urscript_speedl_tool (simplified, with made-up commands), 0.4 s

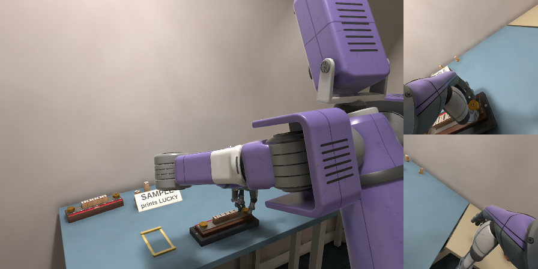R 457 377 1091, 0 100 0, -49 0 87, 96, tips 15 -12 123, 21 106 124, 4 106 125, -13 107 122. L 142 508 864, 0 100 0, 60 0 -80, 21, tips 15 -25 124, 24 -62 126, 6 -61 125, -10 -40 66. Base. Camera 561, 0 27 96, 100 1 0

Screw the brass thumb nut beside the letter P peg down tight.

right: speedl(in_tool([0.000, 0.000, 0.000, 0.00, 0.00, 0.00]), a=5)
right: rq_move(0)
right: set_thumb([0.000, 0.000, 0.000])
right: set_index([0.000, 0.000, 0.000])
right: set_middle([0.000, 0.000, 0.000])
right: set_ring([0.000, 0.000, 0.000])
left: speedl(in_tool([0.001, 0.001, 0.002, -0.02, -0.01, 1.86]), a=5)
left: rq_move(245)
left: set_thumb([0.000, -0.022, -0.005])
left: set_index([-0.002, 0.007, -0.004])
left: set_middle([0.000, 0.007, -0.004])
left: set_ring([0.000, 0.000, -0.008])
set_base([0.000, 0.000, 0.000])
